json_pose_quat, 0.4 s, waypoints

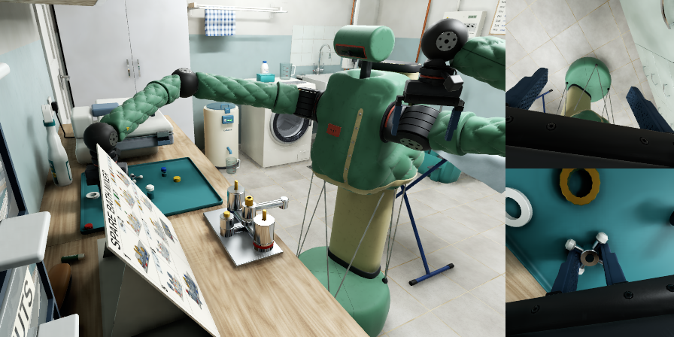R 951 -295 878, 0 0 -100, -89 46 0, 30. L 416 361 1157, -1 0 -100, 50 -86 0, 110. Base. Camera 1226 622 1384, -63 -66 -41, -73 68 2
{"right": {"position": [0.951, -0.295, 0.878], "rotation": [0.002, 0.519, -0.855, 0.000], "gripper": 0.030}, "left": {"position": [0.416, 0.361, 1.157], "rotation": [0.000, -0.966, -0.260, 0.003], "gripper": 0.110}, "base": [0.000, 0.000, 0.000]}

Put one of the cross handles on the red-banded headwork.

{"right": {"position": [0.950, -0.294, 0.888], "rotation": [0.002, 0.518, -0.855, 0.000], "gripper": 0.020}, "left": {"rotation": [0.001, -0.967, -0.254, 0.002]}, "base": [0.000, 0.001, 0.000]}
